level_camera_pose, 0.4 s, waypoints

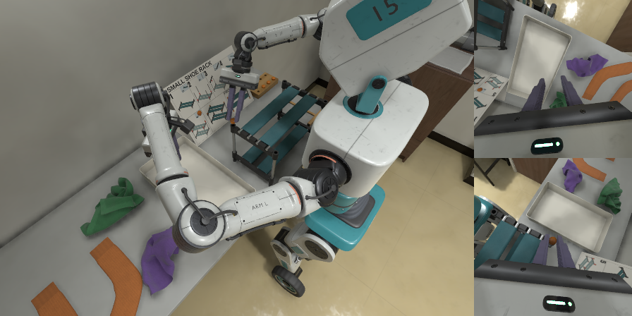R -28 687 678, -18 87 -46, -93 0 36, 20. L -203 641 442, 0 100 1, -19 1 -98, 42. Base. Camera 960, -2 81 58, 100 2 0
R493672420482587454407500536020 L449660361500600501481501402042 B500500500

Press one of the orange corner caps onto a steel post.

R493678420482587454407500536000
